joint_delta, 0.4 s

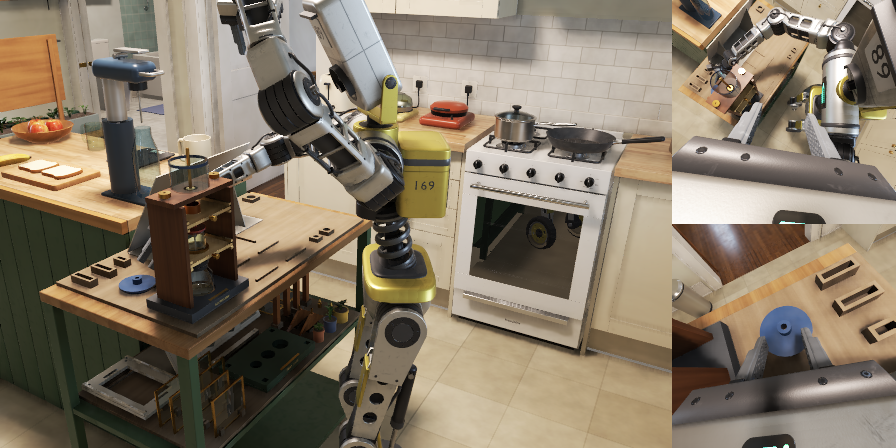R joints 69 30 -91 67 -93 28 -13, 627 -94 76, 50 50 -71, 71 -70 0, 47. L joints 139 39 -74 77 151 -107 -23, 284 120 656, -7 -57 -82, -99 13 0, 60. Torso joints 480. Base. Camera 130 1378 804, 0 -92 -38, -100 0 1

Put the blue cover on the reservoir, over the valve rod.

R470428526386550498410500 B500500500
